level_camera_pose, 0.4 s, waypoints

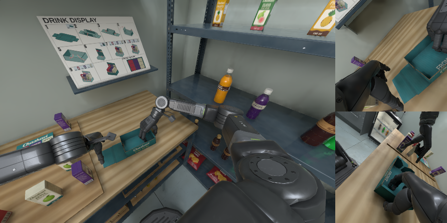R -94 533 388, -1 100 0, -82 -1 -58, 42, tips 15 17 124, 24 76 126, 6 73 126, -10 40 66, -22 39 59. L -292 476 272, 0 100 1, 37 1 -93, 69, tips 15 12 123, 15 -101 125, 6 -43 78, -10 -39 70, -22 -39 63. Base. Head -34 40. Camera 549, 1 66 75, 100 -2 0
R477633347499600500418499442042t500500500i500500500m500500500r500500500l500500500 L427619318500600501537501407069t500500500i500500500m500500500r500500500l500500500 B500500500 E500500

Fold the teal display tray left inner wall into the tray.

R477635347501600500418501442044i499501500m500504500 L427619318500600496529496404056t500488501i500511500m500499497r500499497l501500498
